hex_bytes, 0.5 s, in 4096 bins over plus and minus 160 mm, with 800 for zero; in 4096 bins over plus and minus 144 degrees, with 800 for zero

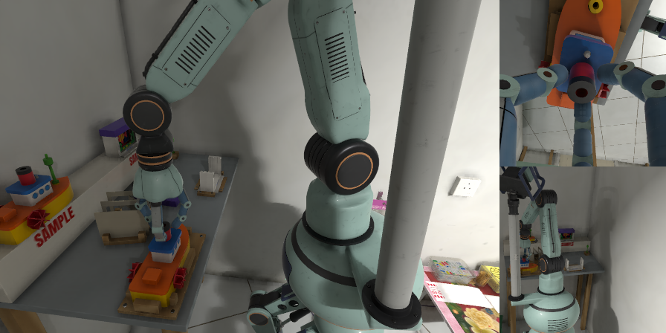R -163 372 419, 0 100 -1, 93 0 -37, 32, tips 0 -24 146, 21 12 146, -21 12 146. Base. Camera 495, 2 46 89, 100 -5 0

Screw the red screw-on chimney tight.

7FD7FF80B8008046F7F2F8008547ED7A57CD7E68687C67DD800800800
